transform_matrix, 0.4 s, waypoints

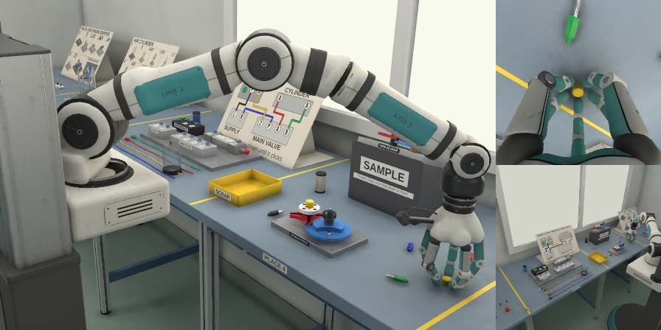R 567 -485 17, -1 0 -100, 98 -21 -1, 32, tips 0 -24 147, 23 -7 147, 15 20 146, -14 19 146, -24 -8 146. Base. Camera -332 -980 590, 58 74 -34, 79 -62 1
matrix: 0.209 0.978 -0.006 0.567 0.978 -0.209 0.000 -0.485 -0.001 -0.006 -1.000 0.017; gripper: 0.032; thumb: 0.000 -0.024 0.147; index: 0.023 -0.007 0.147; middle: 0.015 0.020 0.146; ring: -0.014 0.019 0.146; little: -0.024 -0.008 0.146
base: 0.000 0.000 0.000

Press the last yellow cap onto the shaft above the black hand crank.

matrix: 0.209 0.978 -0.006 0.567 0.978 -0.209 0.000 -0.485 -0.002 -0.006 -1.000 0.017; gripper: 0.022; thumb: 0.000 -0.017 0.147; index: 0.017 -0.006 0.147; middle: 0.011 0.015 0.146; ring: -0.011 0.015 0.146; little: -0.018 -0.006 0.147
